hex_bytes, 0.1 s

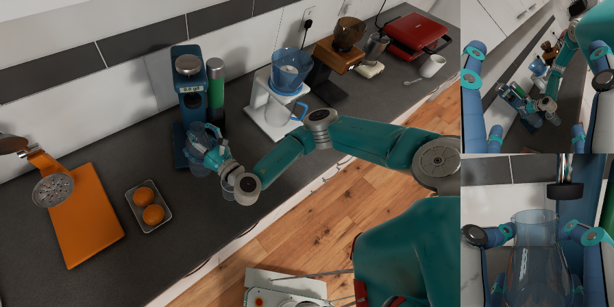R -68 543 399, -64 -1 77, 51 74 44, 86, tips 0 -35 122, 32 0 122, 0 63 124, -59 0 124. L 45 213 -145, 41 7 91, 90 -18 -39, 126, tips 0 73 123, 73 0 123, 0 -73 123, -73 0 123. Camera 772, 4 85 53, 100 -5 0

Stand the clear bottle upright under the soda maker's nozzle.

83683188D800800800710800800800800800800800800800800800800800800800800800800000800800800800800800800800800800800800
